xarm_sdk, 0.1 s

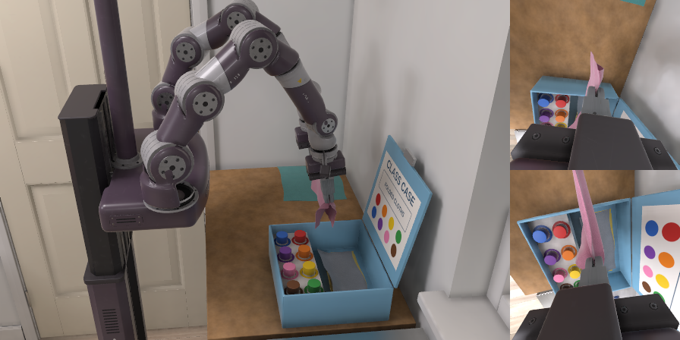R 466 -91 247, 14 0 -99, 99 0 14, 2. L 468 80 250, 15 0 -99, 99 0 15, 2. Base. Camera 163 -1273 1009, 8 87 -49, 100 -10 -1
right.set_servo_cartesian([466.3, -91.3, 246.9, 172.0, 0.0, 90.0])
right.set_gripper_position(21)
left.set_servo_cartesian([467.7, 80.5, 249.8, 171.5, -0.1, 90.2])
left.set_gripper_position(18)
base.move(0.0, 0.0, 0.0)

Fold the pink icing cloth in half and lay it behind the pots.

right.set_servo_cartesian([466.4, -91.5, 246.9, 171.9, 0.1, 90.0])
right.set_gripper_position(47)
left.set_servo_cartesian([467.8, 80.7, 249.8, 171.4, -0.1, 90.3])
left.set_gripper_position(0)
base.move(0.2, -0.2, 0.0)
